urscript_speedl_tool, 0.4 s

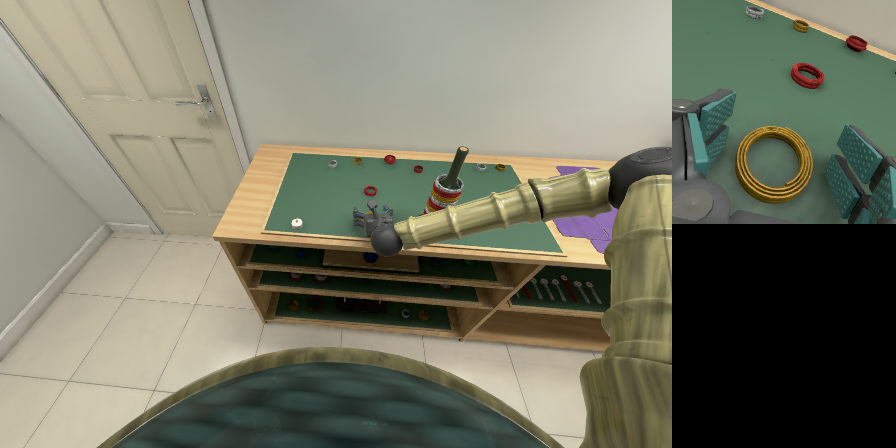R 121 645 632, -6 46 88, 100 0 7, 91. Base. Camera 687, 0 74 67, 100 0 0

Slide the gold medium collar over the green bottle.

speedl(in_tool([0.000, 0.001, 0.001, 0.00, 0.00, 0.00]), a=5)
rq_move(110)
set_base([0.000, 0.000, 0.000])
